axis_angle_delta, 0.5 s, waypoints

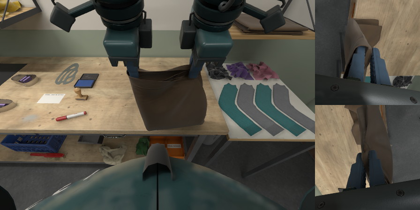R 377 -87 1003, 27 0 -96, -96 -2 -27, 7. L 374 56 1006, 27 1 -96, 96 0 27, 10. Base. Head 0 49. Camera 107 0 1184, 66 0 -75, 0 -100 0

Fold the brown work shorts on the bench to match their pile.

right position: 5.6 -0.1 2.6; rotation: 0.01 -1.00 0.01 3.2; gripper: 0.6
left position: 5.6 0.1 2.4; rotation: 0.00 -1.00 0.01 3.1; gripper: 0.6
base: 0.0 0.0 0.0
head: 0.1 0.0
